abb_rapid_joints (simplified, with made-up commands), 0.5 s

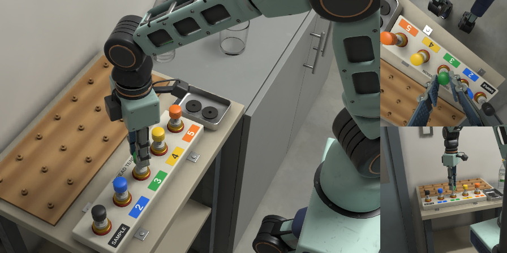R joints -38 15 -30 114 10 53 139, 439 88 100, 1 0 -100, -70 71 0, 24. Torso joints 310. Camera 115 690 961, 22 -62 -76, -94 -35 1
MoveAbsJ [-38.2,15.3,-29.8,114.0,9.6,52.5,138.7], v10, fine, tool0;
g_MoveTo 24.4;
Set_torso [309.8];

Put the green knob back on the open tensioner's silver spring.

MoveAbsJ [-39.6,15.3,-31.3,114.3,9.9,52.5,147.9], v20, fine, tool0;
g_MoveTo 34.6;
